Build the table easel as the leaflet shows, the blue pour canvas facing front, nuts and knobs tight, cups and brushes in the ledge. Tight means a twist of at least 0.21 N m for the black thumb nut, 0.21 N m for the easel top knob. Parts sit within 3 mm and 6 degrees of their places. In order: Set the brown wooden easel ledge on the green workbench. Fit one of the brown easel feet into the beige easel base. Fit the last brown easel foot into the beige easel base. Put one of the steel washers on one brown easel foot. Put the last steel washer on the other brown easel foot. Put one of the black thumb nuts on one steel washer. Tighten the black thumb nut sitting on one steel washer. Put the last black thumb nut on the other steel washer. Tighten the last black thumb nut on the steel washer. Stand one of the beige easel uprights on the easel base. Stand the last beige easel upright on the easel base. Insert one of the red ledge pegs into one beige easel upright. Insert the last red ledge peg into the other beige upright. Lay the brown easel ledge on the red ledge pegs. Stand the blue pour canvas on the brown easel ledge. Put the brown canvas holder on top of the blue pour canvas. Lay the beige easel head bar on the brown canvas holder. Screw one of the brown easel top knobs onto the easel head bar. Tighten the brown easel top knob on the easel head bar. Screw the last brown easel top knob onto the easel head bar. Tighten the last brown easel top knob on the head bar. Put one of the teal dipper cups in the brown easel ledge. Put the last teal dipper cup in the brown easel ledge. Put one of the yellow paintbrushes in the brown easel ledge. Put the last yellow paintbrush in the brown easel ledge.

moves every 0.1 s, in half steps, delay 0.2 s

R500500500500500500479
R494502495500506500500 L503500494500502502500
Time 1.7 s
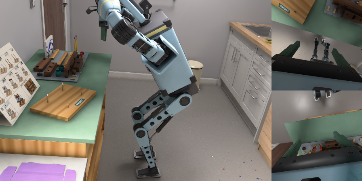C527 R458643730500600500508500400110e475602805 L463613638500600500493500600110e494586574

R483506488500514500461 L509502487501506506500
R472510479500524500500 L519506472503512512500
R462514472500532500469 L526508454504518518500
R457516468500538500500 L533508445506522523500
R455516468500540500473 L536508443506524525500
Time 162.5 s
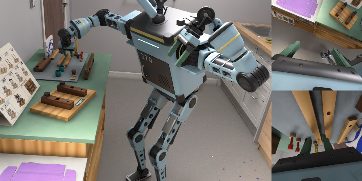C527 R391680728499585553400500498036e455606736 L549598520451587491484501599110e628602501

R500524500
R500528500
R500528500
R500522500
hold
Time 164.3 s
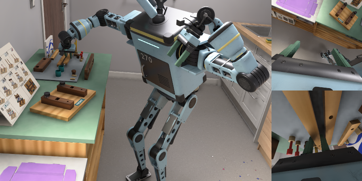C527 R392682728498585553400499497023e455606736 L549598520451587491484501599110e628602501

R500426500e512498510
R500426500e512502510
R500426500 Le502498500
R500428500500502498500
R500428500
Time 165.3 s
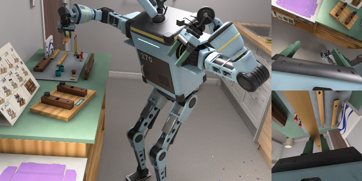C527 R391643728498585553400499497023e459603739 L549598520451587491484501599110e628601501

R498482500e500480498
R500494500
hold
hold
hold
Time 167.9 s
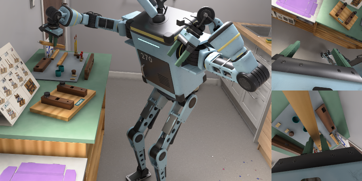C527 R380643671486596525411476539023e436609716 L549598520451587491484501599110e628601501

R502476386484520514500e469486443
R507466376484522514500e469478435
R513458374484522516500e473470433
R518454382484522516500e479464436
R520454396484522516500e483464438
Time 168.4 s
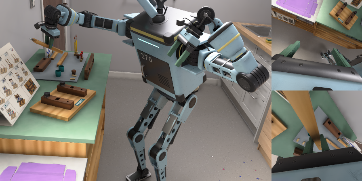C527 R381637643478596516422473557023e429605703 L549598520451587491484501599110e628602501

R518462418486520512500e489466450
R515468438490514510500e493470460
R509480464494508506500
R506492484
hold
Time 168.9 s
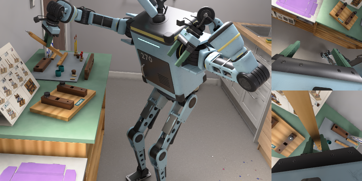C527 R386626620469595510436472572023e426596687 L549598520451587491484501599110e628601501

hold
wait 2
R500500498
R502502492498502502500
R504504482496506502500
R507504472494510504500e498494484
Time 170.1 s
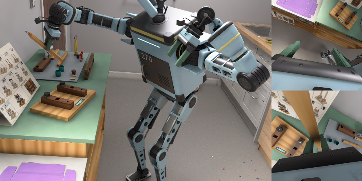C527 R389628609465593506447475581023e425594681 L549598520451587491484501599110e628601501

R523512434484524516500e499488452
R525512431486526518500e503478446
R527506431484526520500e505476442
R529510433486528522500e509476436
R531510433486530522500e514472426
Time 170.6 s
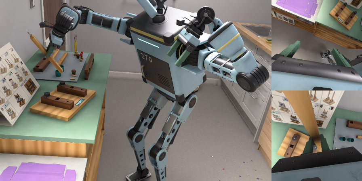C527 R396631592452588504470480593023e425591669 L549598520451587491484501599110e628602501

R531504433487530526500e520466420 Le504498502
R533506439489530526500e528466413
R533504443491530526500e534470411
R529496447491528526500e540470413
R527498453495524524500e542476421
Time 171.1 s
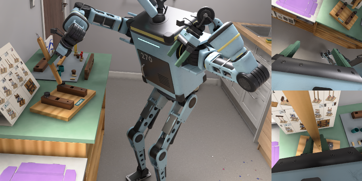C527 R404634575435576509500488599023e430583649 L549598520451587491484501599110e628602501

R525496457494520522500e542484425
R525494461496516520500e543486435
R521494468498514518500e543488441
R519492472498512514500e539490451
R517494476498510512500e533496459
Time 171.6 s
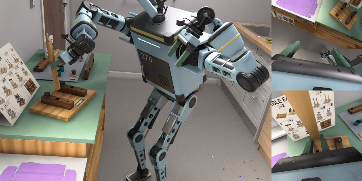C527 R412633563424562519521496598023e441577628 L549598520451587491484501599110e628602501

R514494480498506512500e529498463
R510496486500504508500e525494473
R508496490500504504500
R504496494
R502500498500500502500
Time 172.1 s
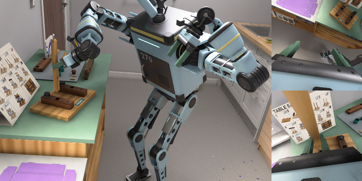C527 R415632558420554524529499596023e450576618 L549598520451587491484501599110e628602501

hold
hold
R500508500
R500518500
R500532500500500498500
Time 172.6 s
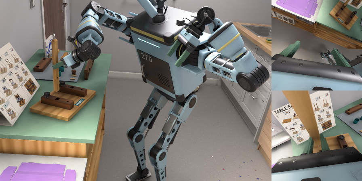C527 R416632557419553525529500596023e451576617 L549598520451587491484501599110e628602501

R500538498
R500534500
R500522500
R500510500
hold
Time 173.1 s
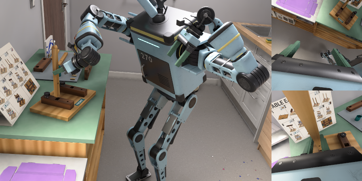C527 R416640557420554525529500596023e450580615 L549598520451587491484501599110e628602501

hold
R500504500
R500510502
R500512502
R500510500
hold
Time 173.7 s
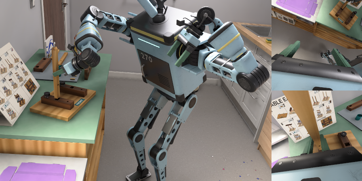C527 R416642557420554525529500596023e450581615 L549598520451587491484501599110e628602501

R500502500
hold
hold
R500504500502500500500
R502506500
R502510500
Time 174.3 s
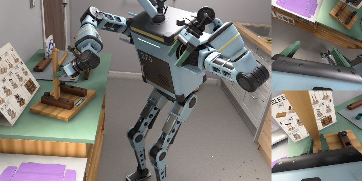C527 R416643557420554525529500596023e450582615 L549598520451587491484501599110e628602501

R500514500
R500516500
R500518500
R500520500
R500520500
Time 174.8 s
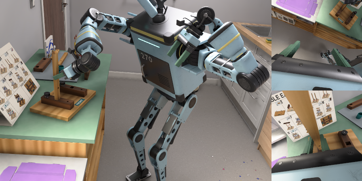C527 R416646557420554525529499596023e450584614 L549598520451587491484501599110e628602501

R500518500
R500516500
R500512500
R500510500
R500506500
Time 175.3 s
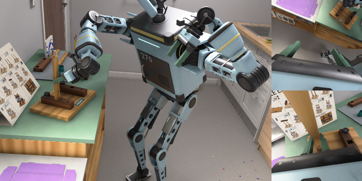C527 R416651557420554525529499596023e450587613 L549598520451587491484501599110e628602501

hold
R500504500
hold
R500504500500500500513
hold
hold
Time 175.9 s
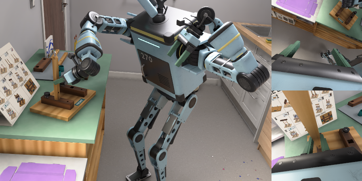C527 R416652557420554525529499596023e450588613 L549598520451587491484501599110e628602501

hold
hold
hold
R510494498
R522486494
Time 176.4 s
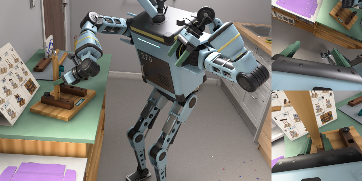C527 R416653557420554525529499596036e450588613 L549598520451587491484501599110e628602501

R532474489
R534464487498502498500
R524444489494504496500
R512424496488504496503
R504406498484504494500
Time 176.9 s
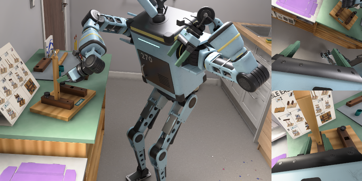C527 R423646555420555525530500595036e452585611 L549598520451587491484501599110e628602501

R502398500482506492500e501440530
R500394504482506492500e503438534
R498398512480506492500
R493412536478508490500
R485426560478510490500
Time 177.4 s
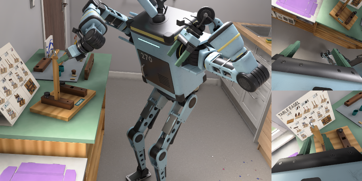C527 R423621555425563520535512593039e452571619 L549598520451587491484501599110e628602501

R480454584480510490500
R476480597482510490500
R474496603484510490500
R474502603484510490500
R476504603486508490500e470506617
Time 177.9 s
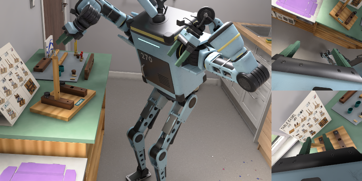C527 R418607575432572513544526586039e443561641 L549598520451587491484501599110e628602501

R476504603486508490500e478510616
R474504605486510490500e484518618
R474504605484510490500
R476504603484508490500
R476502603486508490500
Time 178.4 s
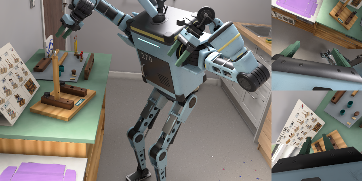C527 R411607602440579507553534578039e435563673 L549598520451587491484501599110e628601501

R474502603486508490500e504562604
R474502603486510490500
R474502603486510490500
R474500601486510490500e526566587
R476502603488510490500e528568575
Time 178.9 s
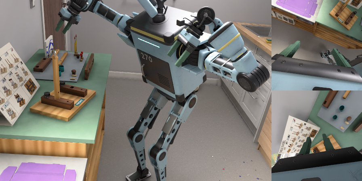C527 R403607630447585500562539568039e435578704 L549598520451587491484501599110e628602501

R474504605488510488500e531568569
R474502603488512488500e533556557
R474502603490512488500
R476500603490510488500
R476500603488510488500
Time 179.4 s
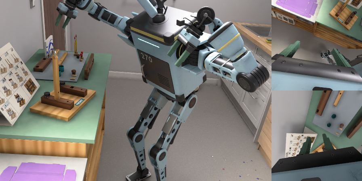C527 R396608658456590494573540556039e443595724 L549598520451587491484501599110e628602501

R476502603490512488500
R474502605490512488500
R474502603490512488500
R474500603488512488500
R474500605488512490500
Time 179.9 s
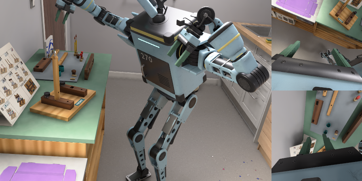C527 R388608686466593488582536545039e452604734 L549598520451587491484501599110e628602501

R476504605490512488500
R476516597490512488500
R478534588488514486500
R483564570488514484500
R491588546490514482500
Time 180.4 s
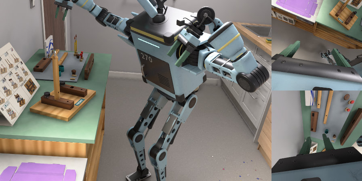C527 R381610712475595480590530532039e455606736 L549598520451587491484501599110e628602501

R496604522492514484500
R500606504494514486500
R502608498494512486500
R504606498492510486500
R504606498492512486500
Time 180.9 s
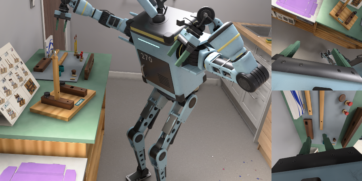C527 R379635721487596474597518518039e459610739 L549598520451587491484501599110e628602501

R502608500492512486500
R502608498492512486500
R502602498494512486500
R502588500494508488500
R502572500496506492500
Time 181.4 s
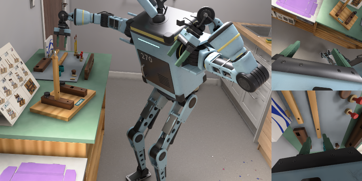C527 R380664720497595468600505506039e460611740 L549598520451587491484501599110e628602501

R502552500
R500536500
R500516500
R500504500
R500500500
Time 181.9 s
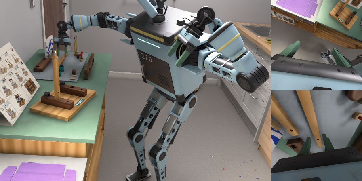C527 R380680720501594466600500502039e456610737 L549598520451587491484501599110e628602501

hold
R500502500
R500508500
R500516500
R498524500
R498528500
R500524500
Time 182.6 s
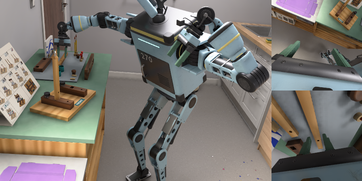C527 R380682720501594466600500503039e455610737 L549598520451587491484501599110e628602501

R500520502
R500510502
hold
hold
R500500500500502500461
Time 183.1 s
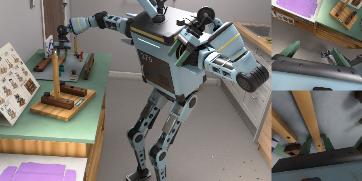C527 R380687720501594466600500503039e453610735 L549598520451587491484501599110e628602501

hold
hold
hold
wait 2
R500488500
R500472498500498500500
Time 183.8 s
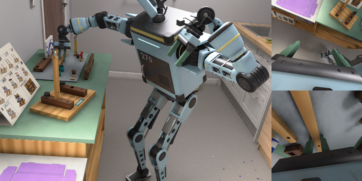C527 R380687720500594466600500502023e453610735 L549598520451587491484501599110e628602501

R502458494500498502500
R504446486502496506500
R509434470508490514500
R513422454512484522500e549510531
R517412446515482526500e549514529
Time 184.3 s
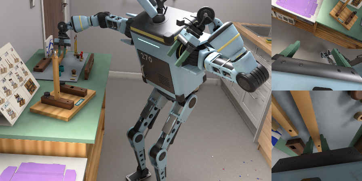C527 R381679719499594466600502503023e457610738 L549598520451587491484501599110e628602501

R517410444515482528500
R517412442515480528500
R515414438515480528500
R515422430515480530500
R512436424515480528500e498502496
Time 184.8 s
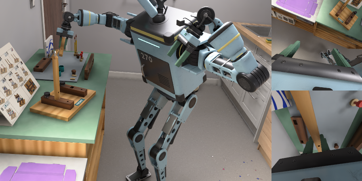C527 R385656705480595478595524521023e469612745 L549598520451587491484501599110e628602501

R510452414519480526500e478498488
R506466406524482523500e462488481
R506482400526482523500
R504492396525484523500
R504496392524484523500
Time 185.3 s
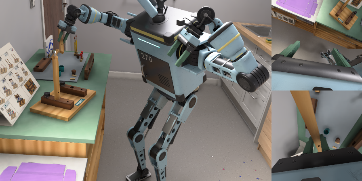C527 R389641684459591488580542543023e465611743 L549598520451587491484501599110e628602501

R504496392524484521500
R506498392526482521500
R510498394526482523500
R520496398526484523500e426480412
R532494403526484521500e432478401
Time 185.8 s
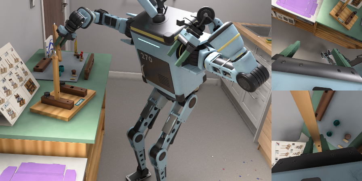C527 R391640655442581500563545564023e447605729 L549598520451587491484501599110e628602501

R548492411530486521500
R560496421532488519500
R572496422532490519500e451472369
R576502424532490517500e465446353
R568502423530492515500e485416340 Le508498504
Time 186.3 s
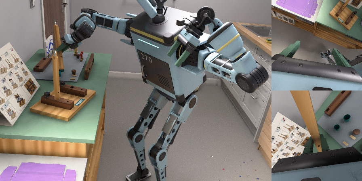C527 R401638631425566510544537582023e429600702 L549598520451587491484501599110e627602500

R558506423532494513500e506408332
R548508417532494515500e528422323
R542512409534494515500e546450321
R536514409532496513500e553474343
R530516419528496511500e555494369
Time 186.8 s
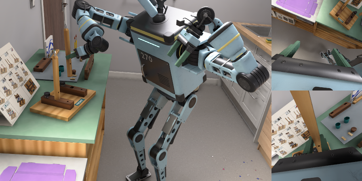C527 R419640610415548521533517593023e428581658 L549598520451587491484501599110e628602501

R519522448518496508500e544496413
R507528476e531494449
R502518494e516492480
hold
hold
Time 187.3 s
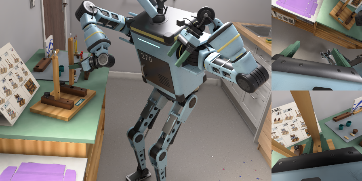C527 R426646593410534528529500596023e441578628 L549598520451587491484501599110e627602501

hold
R500504500
R500508500
R500510500
R500508500
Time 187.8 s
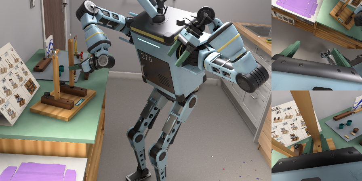C527 R426647593410535527529500596023e441577628 L549598520451587491484501599110e627602501

R500506502
hold
hold
hold
R500504500500502500500
